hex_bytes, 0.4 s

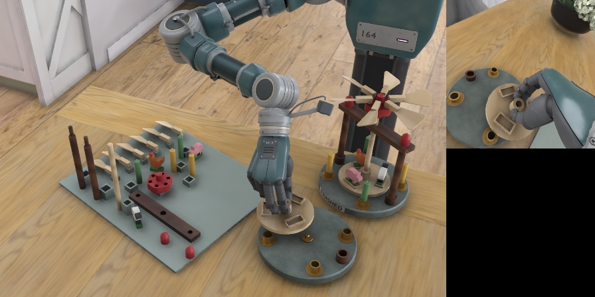R 122 778 814, 24 97 -10, -38 0 -92, 17, tips 15 29 124, 23 61 125, 6 62 125, -9 40 58, -21 40 53. Base. Camera 869, 0 62 79, 100 0 0

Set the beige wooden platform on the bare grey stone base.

A1087B95C7B480190CF8B8008008008027F07F78008008007F58127EB7FC80C7F2800800800
